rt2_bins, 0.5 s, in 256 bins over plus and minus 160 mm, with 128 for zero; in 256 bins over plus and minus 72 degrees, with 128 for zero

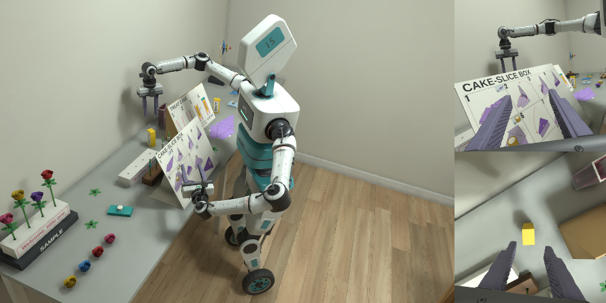R 546 -385 213, -1 -1 -100, -97 -24 1, 48. L 422 138 223, 0 -100 7, -100 0 0, 64. Base. Camera 691 1330 1175, -28 -77 -57, -96 27 10

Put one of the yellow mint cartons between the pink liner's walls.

0 130 133 76 128 128 144 159 128 128 128 128 128 128 128 128 128 128
